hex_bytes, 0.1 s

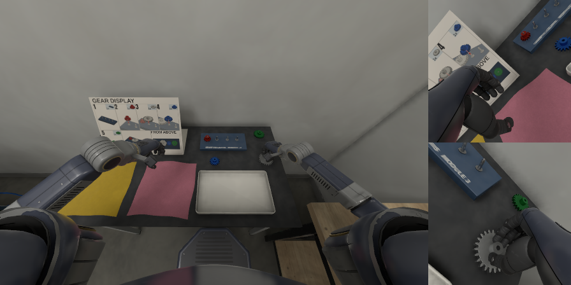R 274 643 392, 0 100 0, -21 0 98, 16, tips 15 29 125, 21 61 125, 3 60 126, -12 55 122, -28 58 110. L -229 503 296, 0 100 0, -25 0 -97, 46, tips 15 -16 124, 21 -77 125, 4 -77 125, -12 -78 122, -28 -80 109. Base. Head 0 53. Camera 668, 0 80 61, 100 0 0

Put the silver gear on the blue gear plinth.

800800800800800800FFF8008008008067F07FC7FC7E97F380080080080080080080080080080080080085B800800800800800800800800800800800800800800800800800800800800
